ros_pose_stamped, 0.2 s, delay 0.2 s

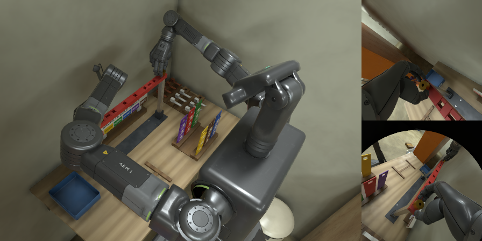R 545 -351 315, 0 0 -100, -19 98 0, 31, tips 15 24 124, 24 70 125, 7 70 125, -10 40 66, -21 39 59. L 541 80 317, 0 1 -100, -33 -94 -1, 30, tips 15 -24 124, 24 -69 125, 6 -69 126, -10 -42 64, -22 -40 58. Base. Camera -45 472 1127, 32 -59 -74, -80 -59 11
right_pose: {position: {x: 0.5448, y: -0.3507, z: 0.3154}, orientation: {x: 0.093, y: -0.996, z: 0.001, w: 0.000}}
right_gripper: {position: 0.0306}
right_thumb: {thumb_x: 0.0150, thumb_y: 0.0242, thumb_z: 0.1244}
right_index: {index_x: 0.0237, index_y: 0.0700, index_z: 0.1253}
right_middle: {middle_x: 0.0066, middle_y: 0.0697, middle_z: 0.1249}
right_ring: {ring_x: -0.0100, ring_y: 0.0403, ring_z: 0.0657}
right_little: {little_x: -0.0214, little_y: 0.0392, little_z: 0.0594}
left_pose: {position: {x: 0.5405, y: 0.0801, z: 0.3173}, orientation: {x: -0.986, y: 0.169, z: 0.002, w: 0.004}}
left_gripper: {position: 0.0299}
left_thumb: {thumb_x: 0.0150, thumb_y: -0.0243, thumb_z: 0.1240}
left_index: {index_x: 0.0242, index_y: -0.0691, index_z: 0.1249}
left_middle: {middle_x: 0.0062, middle_y: -0.0694, middle_z: 0.1257}
left_ring: {ring_x: -0.0097, ring_y: -0.0416, ring_z: 0.0641}
left_little: {little_x: -0.0217, little_y: -0.0398, little_z: 0.0583}
base: {forward: 0.0000, left: 0.0000, turn_left: 0.000}

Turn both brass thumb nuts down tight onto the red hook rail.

right_pose: {position: {x: 0.5451, y: -0.3518, z: 0.3147}, orientation: {x: 0.090, y: -0.996, z: 0.001, w: 0.001}}
right_gripper: {position: 0.0297}
right_thumb: {thumb_x: 0.0151, thumb_y: 0.0261, thumb_z: 0.1244}
right_index: {index_x: 0.0237, index_y: 0.0680, index_z: 0.1253}
right_middle: {middle_x: 0.0066, middle_y: 0.0682, middle_z: 0.1249}
right_ring: {ring_x: -0.0100, ring_y: 0.0404, ring_z: 0.0658}
right_little: {little_x: -0.0210, little_y: 0.0393, little_z: 0.0586}
left_pose: {position: {x: 0.5409, y: 0.0795, z: 0.3172}, orientation: {x: -0.985, y: 0.170, z: 0.002, w: 0.004}}
left_gripper: {position: 0.0288}
left_thumb: {thumb_x: 0.0150, thumb_y: -0.0259, thumb_z: 0.1245}
left_index: {index_x: 0.0242, index_y: -0.0676, index_z: 0.1254}
left_middle: {middle_x: 0.0062, middle_y: -0.0669, middle_z: 0.1257}
left_ring: {ring_x: -0.0097, ring_y: -0.0404, ring_z: 0.0654}
left_little: {little_x: -0.0207, little_y: -0.0388, little_z: 0.0592}
base: {forward: 0.0001, left: -0.0001, turn_left: 0.000}
